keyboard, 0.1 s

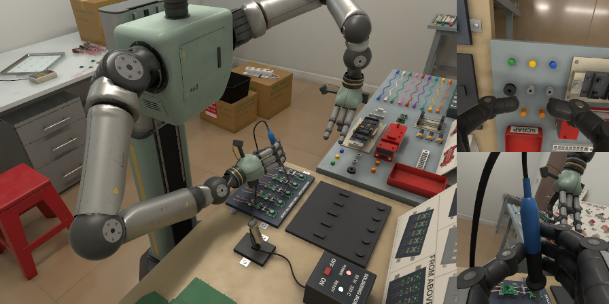R 120 582 839, 75 -11 65, 55 -42 -72, 11, tips 0 -14 144, 23 14 147, 0 14 147, -23 14 147. L 358 576 942, 0 100 -1, 58 0 81, 27, tips 0 23 129, 23 -101 131, 0 -22 131, -23 -101 131. Base. Camera 711, -2 57 82, 100 4 0

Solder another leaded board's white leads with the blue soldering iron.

R> d1 f2 x10
